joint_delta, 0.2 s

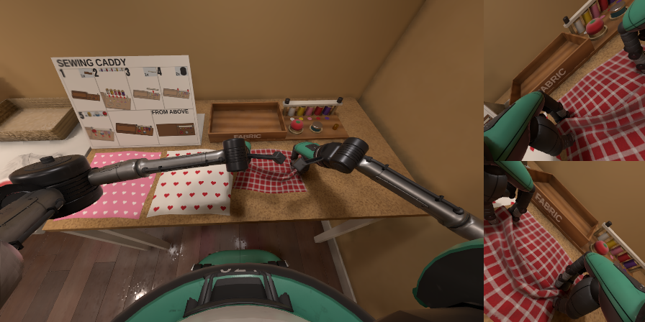R joints 11 59 -28 128 31 -63 38, 425 -208 816, -1 0 -100, 98 22 -1, 16, tips 14 21 125, 24 51 126, 6 53 126, -9 40 66, -21 40 59. L joints 63 26 -85 111 22 -83 79, 440 -24 815, 0 0 -100, -99 10 0, 11, tips 15 -28 125, 24 -54 126, 7 -53 126, -10 -40 66, -21 -40 59. Torso joints 253. Base. Camera 125 -3 1294, 57 -2 -82, -4 -100 0

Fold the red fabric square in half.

R497499499497495505501490t501505499i500496499m500494500r500500500l500500500 L499500498498498501501494t500499500i500506500m500506500r500500500l500500500 B500500500
